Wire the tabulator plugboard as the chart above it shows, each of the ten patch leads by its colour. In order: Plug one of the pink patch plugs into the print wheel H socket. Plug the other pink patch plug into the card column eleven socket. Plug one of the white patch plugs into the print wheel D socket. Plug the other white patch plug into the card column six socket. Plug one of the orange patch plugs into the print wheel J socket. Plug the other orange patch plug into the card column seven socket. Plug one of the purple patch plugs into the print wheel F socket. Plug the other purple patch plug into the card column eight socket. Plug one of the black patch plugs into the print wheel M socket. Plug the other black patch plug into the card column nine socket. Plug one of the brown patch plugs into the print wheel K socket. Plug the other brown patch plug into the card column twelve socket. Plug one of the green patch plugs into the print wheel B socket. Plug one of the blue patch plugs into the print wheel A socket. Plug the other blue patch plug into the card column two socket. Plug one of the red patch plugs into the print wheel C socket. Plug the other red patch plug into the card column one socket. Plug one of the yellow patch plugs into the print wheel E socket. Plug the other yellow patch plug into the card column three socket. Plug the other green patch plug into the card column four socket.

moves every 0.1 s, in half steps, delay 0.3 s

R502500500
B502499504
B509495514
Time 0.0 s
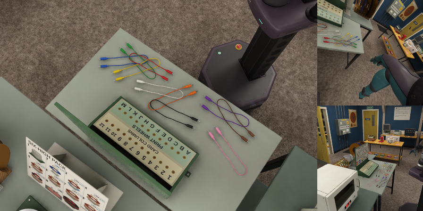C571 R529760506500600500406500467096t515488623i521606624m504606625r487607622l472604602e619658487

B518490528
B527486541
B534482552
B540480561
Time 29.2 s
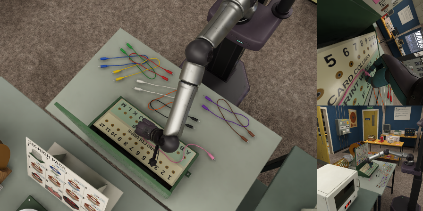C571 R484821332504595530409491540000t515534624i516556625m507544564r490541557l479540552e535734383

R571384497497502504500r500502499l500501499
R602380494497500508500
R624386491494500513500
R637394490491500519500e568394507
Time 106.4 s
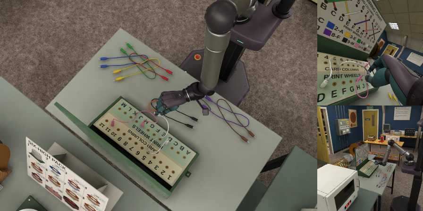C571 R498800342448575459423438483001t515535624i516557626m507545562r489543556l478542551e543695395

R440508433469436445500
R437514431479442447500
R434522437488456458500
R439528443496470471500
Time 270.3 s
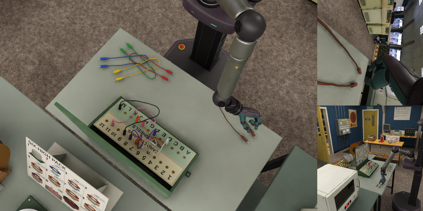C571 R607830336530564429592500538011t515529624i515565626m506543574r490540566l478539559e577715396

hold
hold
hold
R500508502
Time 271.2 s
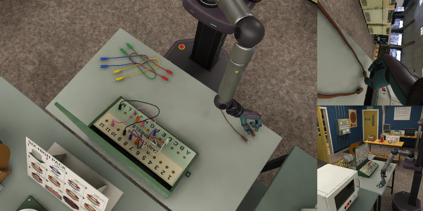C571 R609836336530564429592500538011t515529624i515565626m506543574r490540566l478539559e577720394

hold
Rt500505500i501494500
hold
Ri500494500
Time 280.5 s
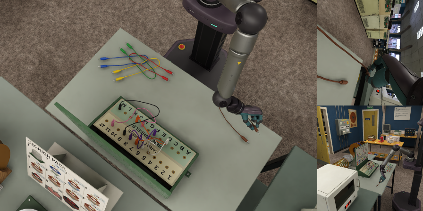C571 R604811337535565432591496542002t515535624i516558625m507545564r490543557l478542552e573698404

R477354507518560444500t501513496i502487495r500501499e468420572
R484362500516562440500t501515495i502486495
R489366492515562435500
R494370485513564433500
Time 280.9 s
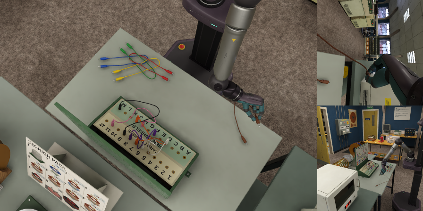C571 R599785339531563429595471515001t515535624i516558625m507545563r490542556l478542551e566682416

R494372481511564433500t501512496i502488496
R498372482509562433500t502513496i503487495
R500372482509562433500t502514495i503486494
R500372486507562430500
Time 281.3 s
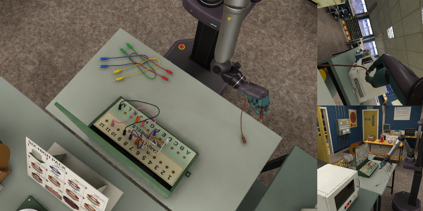C571 R597763337526559424577439479001t515535624i516558625m507545563r490543556l478542551e563672428

R499370490505562430500i501486495
R498372498505562430500
R496374503503562432500
R486384516503562430500
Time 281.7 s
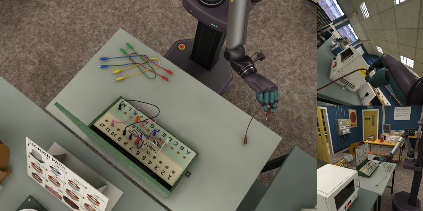C571 R597742333521554418537418455001t515535624i517557625m507545563r490543556l478542551e564665440

R472398529503562430500
R454422544504564428500
R431448559504564428500
R415472573503564430500
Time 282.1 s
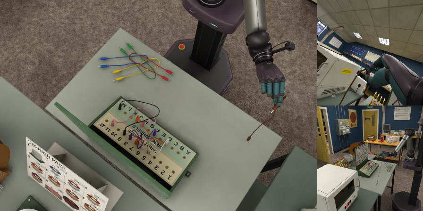C571 R595721333512549414486415449001t515535624i516557625m507545563r490543556l478542551e565660453

R400488583501564432500
R393498591501562436500
R386504594498560437500
R380508597496560441500
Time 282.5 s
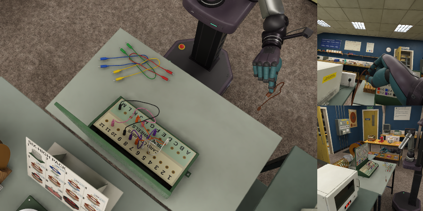C571 R584713342501548412437432462001t515535624i516557625m507545563r490543556l478542551e562658463

R374510600493558445500
R372522598493552451500
R370544594493544459500
R379576576494532471500
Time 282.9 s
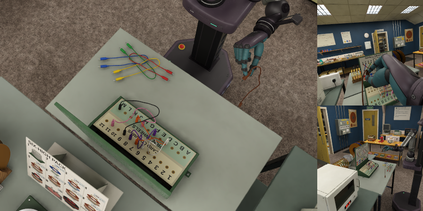C571 R565714358489548413409460489001t515535624i516558625m507545563r490543556l478542551e557657474

R395610548496520483500
R405632519t502512496i502488496
R404640497t502514495i502487495
R395638484i502486494e533508371
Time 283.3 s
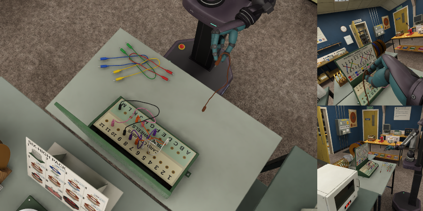C571 R545722372480548415403481512001t515536624i516558625m507545563r490543556l478542551e555657481

R386630479
R378624476
R374620475
R372620475
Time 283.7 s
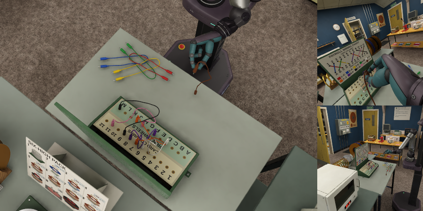C571 R529744371478548415403483515001t515535624i516557625m507545563r490543556l478542551e559658462

R372620475
R372620475
R372618475
R374620473
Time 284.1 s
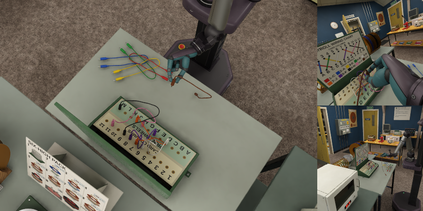C571 R508764366478548415403483515001t515535624i516557625m507545563r490543556l478542551e558667434

R377622471
R387624469
R404628467
R426622468
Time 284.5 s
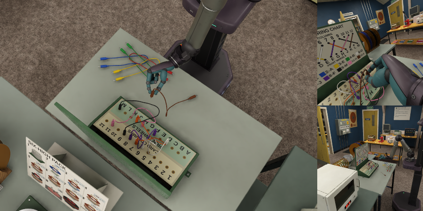C571 R488784362479549415403483515001t515535624i516557625m507545563r490543556l478542551e545685413

R447610471e457614448
R467586477
R480560483
R489534492
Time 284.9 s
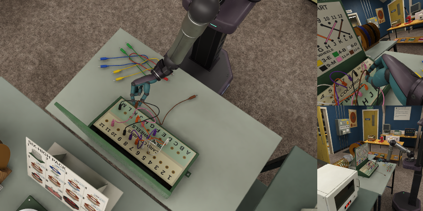C571 R472805357479549415403483515001t515535624i516557625m507545563r490543556l478542551e533705401

R494516497t501509497i502490497
Rt501505498i501494498
hold
Rm500500501r500499501l501500501
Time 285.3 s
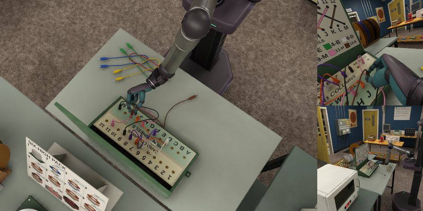C571 R469815354479548415403483515001t515535624i516557625m507545563r490543556l478542551e531714398

hold
hold
R497500504
R495502505
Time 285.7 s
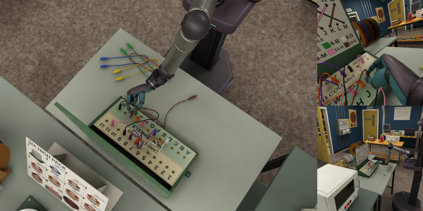C571 R469815354478548415403483515002t515534624i516558625m507545564r490542557l478542552e531714398

R494506503
R496510501
hold
R500504500
R506500497
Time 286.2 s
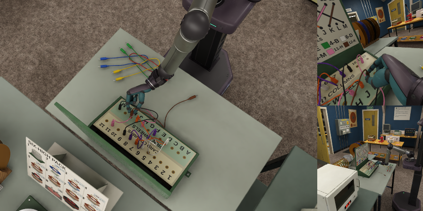C571 R468817354478548415403483515002t515534624i516558625m507545564r490542557l478542552e530715398

R513500494
R517500492
R517500492
R515500494
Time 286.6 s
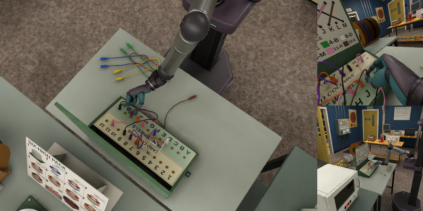C571 R469817353478548415403483515002t515534624i516558625m507545564r490542557l478542552e530716397

R513498496
hold
R502498502
R488494513
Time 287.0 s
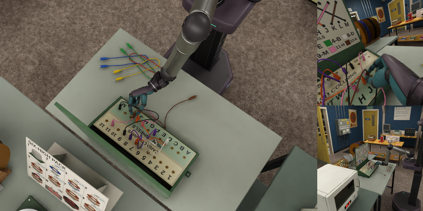C571 R472817351478548415403483515002t515534624i516558625m507545564r490542557l478542552e532716397

R475488519
R475488519
hold
hold
